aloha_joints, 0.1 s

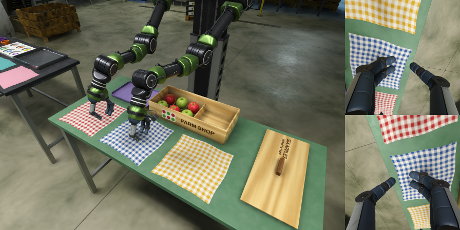R joints -10 49 52 -14 -63 -158, 794 -121 165, 0 0 -100, -98 18 0, 29, tips 0 -24 146, 12 23 147, -12 23 147. L joints -10 52 47 -12 -60 -161, 807 113 168, 0 0 -100, 99 11 0, 30, tips 0 24 146, 12 -23 147, -12 -23 147. Torso joints 693. Base. Camera 1244 546 772, -65 -41 -64, -53 85 0
[-0.176, 0.900, 0.816, -0.212, -1.043, -2.814, 0.24, 0.000, 0.024, 0.146, 0.012, -0.023, 0.147, -0.012, -0.023, 0.147, -0.174, 0.850, 0.907, -0.249, -1.102, -2.753, 0.23, 0.000, -0.024, 0.146, 0.012, 0.023, 0.147, -0.012, 0.023, 0.147, 0.693, 0.000, 0.000, 0.000]

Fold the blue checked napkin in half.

[-0.176, 0.900, 0.815, -0.212, -1.041, -2.814, 0.23, 0.000, 0.024, 0.146, 0.012, -0.023, 0.147, -0.012, -0.023, 0.147, -0.174, 0.848, 0.907, -0.249, -1.101, -2.753, 0.24, 0.000, -0.024, 0.146, 0.012, 0.023, 0.147, -0.012, 0.023, 0.147, 0.667, 0.000, 0.000, 0.000]
